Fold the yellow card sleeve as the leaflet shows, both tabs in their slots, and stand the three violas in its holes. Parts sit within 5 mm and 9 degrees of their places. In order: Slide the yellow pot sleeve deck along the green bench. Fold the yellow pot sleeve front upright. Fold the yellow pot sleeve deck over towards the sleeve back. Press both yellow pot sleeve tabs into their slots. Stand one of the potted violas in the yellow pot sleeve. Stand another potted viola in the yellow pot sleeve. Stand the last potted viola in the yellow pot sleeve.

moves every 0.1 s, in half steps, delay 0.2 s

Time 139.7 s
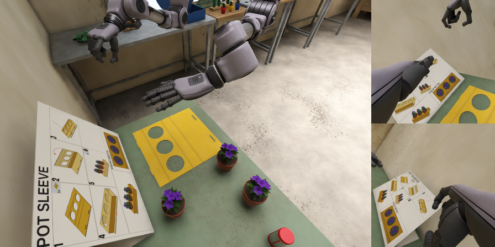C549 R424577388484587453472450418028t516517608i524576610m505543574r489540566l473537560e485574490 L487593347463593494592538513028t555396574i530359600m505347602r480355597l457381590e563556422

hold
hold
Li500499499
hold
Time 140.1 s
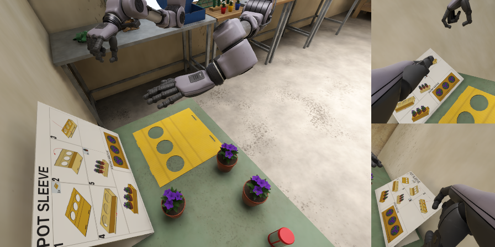C549 R423577389485587452474450418028t516517608i524576610m505543574r489540566l473537560e481574493 L488593349463593494591538515028t555396574i530359600m505347602r480355597l456380588e561556426

Li500498497
Li500499498
hold
Li500500499
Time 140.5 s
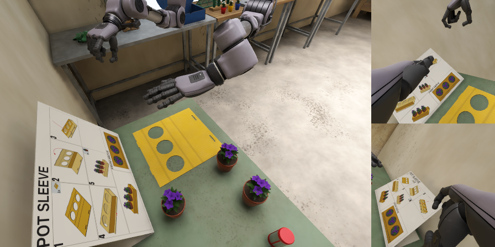C549 R424577389485587452474450418028t516517608i524576610m505543574r489540566l473537560e481574493 L488593349463593494591538515028t555396574i530358599m505347602r480355597l456380588e561556426

Li500499499
Li500499499
hold
R500506500e500506500 L500506500i500498498e500506500
R500516500e500516500 L500516500i500497496e500516500
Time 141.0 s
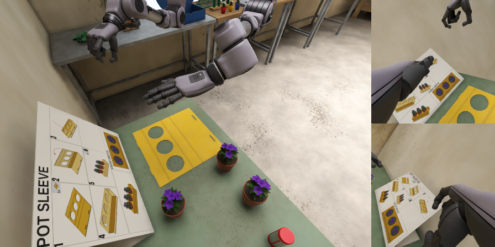C549 R424577389485587452474450418028t516517608i524576610m505543574r489540566l473537560e481574493 L488593349463593494591538515028t555396574i530360601m505347602r480355597l456380588e561556426

R500528500e500528500 L500528500e500528500
R500536500e500538500 L500536500i500499499e500538500
R500546500e500544500 L500544500i500500499e500544500
R500552500e501544504 L500552500i500499499e500542500
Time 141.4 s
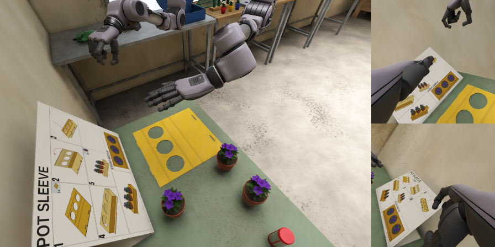C549 R424580389485587452474450418028t516517608i524576610m505543574r489540566l473537560e481578493 L488596349463593494591538515028t555396574i530359600m505347602r480355597l456380588e561559426

R500552500e501544504 L500552500i500499498e500542500
R500544500e501542502 L500544500e500542500
R500540500e500542500 L500540500i500498497e500542500
R500540500e500540500 L500540500i500497497e500540500
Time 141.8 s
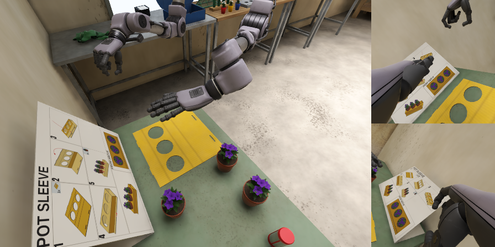C549 R424591389485587452474450418028t516517608i524576610m505543574r489540566l473537560e482587493 L488607349463593494591538515029t555396574i530357598m505347602r480355597l456380588e561568426

R500540500e500540500 L500540500i500497497e500540500
R500540500e500540500 L500542500i500498497e500540500
R500538500e500540500 L500538500i500498498e500540500
R500538500e500540500 L500538500e500540500
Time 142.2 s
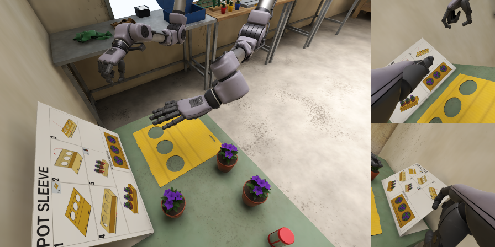C549 R424600389485587452474450418028t516517608i524576610m505543574r489540566l473537560e482596493 L488616349463593494591538515029t555396574i530357597m505347602r480355597l456380588e561577426

R500542500e500542500 L500542500i500499498e500542500
R500542500e500542500 L500542500i500498498e500542500
R500540500e500542500 L500540500e500542500
R500542500e500542500 L500542500i500499498e500542500
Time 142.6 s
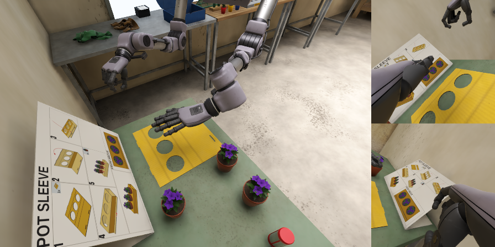C549 R424609389485586452474450418028t516517608i524576610m505543574r489540566l473537560e482605493 L488625349463593494591538515029t555396574i530357597m505347602r480355597l456380588e561586426

R500540500e500540500 L500542500i500498498e500540500
R500540500e500540500 L500540500e500540500
R500540500e500540500 L500538500i500499498e500540500
R500538500e500540500 L500538500i500498498e500540500
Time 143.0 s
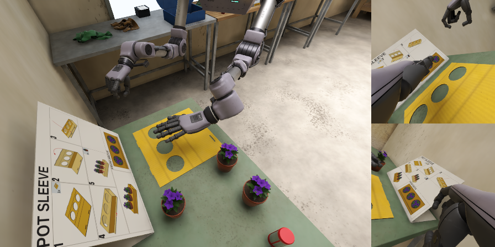C549 R424618389485587452474450418028t516517608i524576610m505543574r489540566l473537560e482614493 L488634349463593494591538515029t555396574i530358599m505347602r480355597l456379588e561595426

R500536500e499540498 L500536500l500500499e500542500
R500526500e499538496 L500526500i500499498e500540500
R500516500e499524496 L500516500i500498498e500526500
Ll499497496
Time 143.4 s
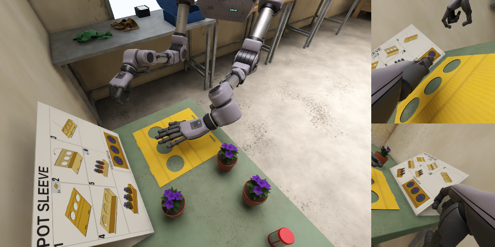C549 R424626389485587452474450418028t516517608i524576610m505543574r489540566l473537560e481623493 L488642349463593494591538515029t555396574i530357598m505347602r480355597l456380588e561604426

Li500499498
Li500498498
hold
Li500499498
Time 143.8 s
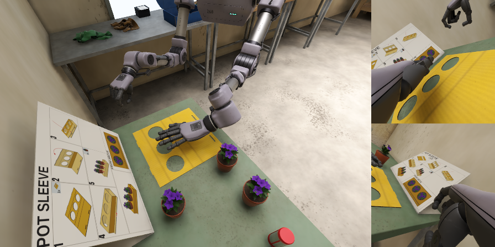C549 R424628389485586452474450418028t516517608i524576610m505543574r489540566l473537560e481626493 L488644349463593494591538515029t555396574i530357597m505347602r480355597l456381589e561607426

L497506503i500498498
L489518511500502500500
L484528519500504500500i500499498
L487534516i500498498
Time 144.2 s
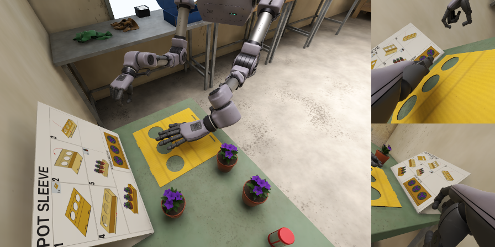C549 R424628389485587452474450418028t516517608i524576610m505543574r489540566l473537560e481626493 L488645349463593494591538515029t555396574i530358599m505347602r480355597l456380588e561608426

L491536510
L497532503i500499498
L498530501i500498498
L500528500
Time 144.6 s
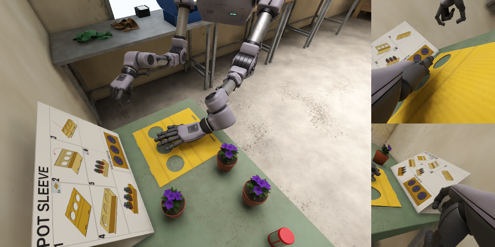C549 R424628389485587452474450418028t516517608i524576610m505543574r489540566l473537560e481626493 L485652352463593494592538514029t555396574i530357598m505347602r480355597l456380588e560608428

L500524500i500499498
L502522499i500498498
L499520503500502500500i500501501
L493518516501506497500i500500499
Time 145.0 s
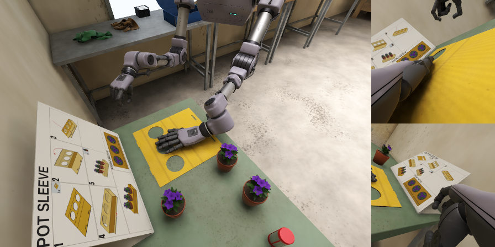C549 R424628389485587452474450418028t516517608i524576610m505543574r489540566l473537560e481626493 L485658352463593494592538514030t555396574i530357597m505346601r480355597l456380588e560607427

L483514528503512497500i500501501m500502503l500499498
L479514539502516495500i500501500m500503503l500499498
L478512541502516495500i500502502m500503504l500499497
L480512540502516495500i500501500l500498496
